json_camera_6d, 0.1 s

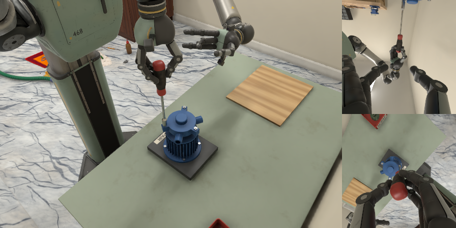R -30 -106 645, 6 75 66, -100 4 4, 23, tips 0 -22 144, 23 9 147, 0 19 146, -23 9 146. L 119 -202 794, -65 42 -64, 76 45 -48, 48, tips 0 34 145, 23 -101 131, 0 -32 147, -23 -103 129. Base. Camera 761, -5 -68 -73
{"right": {"position": [-0.030, -0.106, 0.645], "rotation": [-0.004, 0.660, -0.751, -0.998, 0.045, 0.044], "gripper": 0.023, "thumb": [0.000, -0.022, 0.144], "index": [0.023, 0.009, 0.147], "middle": [0.000, 0.019, 0.146], "ring": [-0.023, 0.009, 0.146]}, "left": {"position": [0.119, -0.202, 0.794], "rotation": [-0.088, 0.791, 0.606, 0.756, 0.449, -0.477], "gripper": 0.048, "thumb": [0.000, 0.034, 0.145], "index": [0.023, -0.101, 0.131], "middle": [0.000, -0.032, 0.147], "ring": [-0.023, -0.103, 0.129]}, "base": [0.000, 0.000, 0.000]}

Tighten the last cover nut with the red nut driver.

{"right": {"position": [-0.029, -0.102, 0.648], "rotation": [-0.176, 0.655, -0.735, -0.983, -0.083, 0.162], "gripper": 0.008, "thumb": [0.000, 0.010, 0.128], "index": [0.023, 0.009, 0.147], "middle": [0.000, -0.026, 0.117], "ring": [-0.023, 0.007, 0.145]}, "left": {"position": [0.119, -0.202, 0.794], "rotation": [-0.088, 0.791, 0.606, 0.756, 0.449, -0.476], "gripper": 0.048, "thumb": [0.000, 0.034, 0.145], "index": [0.023, -0.103, 0.129], "middle": [0.000, -0.032, 0.147], "ring": [-0.023, -0.103, 0.129]}, "base": [0.000, 0.000, 0.000]}
